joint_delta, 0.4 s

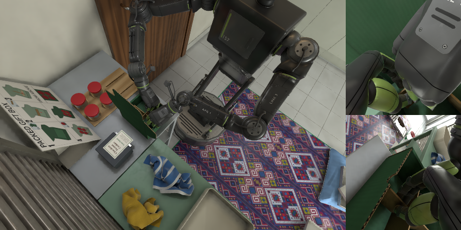R joints 66 44 -87 92 97 -43 -71, 497 -130 54, 33 6 -94, -18 98 0, 6, tips 15 37 125, 24 59 125, 6 58 126, -10 43 56, -22 42 51. L joints 59 16 -86 92 16 -62 84, 524 -76 58, 14 -21 -97, -98 13 -17, 13, tips 15 -33 125, 24 -61 126, 6 -61 126, -10 -41 66, -22 -39 60. Torso joints 456. Base. Camera 732 170 872, -34 -22 -91, -71 69 10

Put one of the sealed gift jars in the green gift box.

R502502501503500498502511t500494500i500504500m500505500r500497507l500499506 L502501502504503497499501i500500500m500499500r500500499l500500500
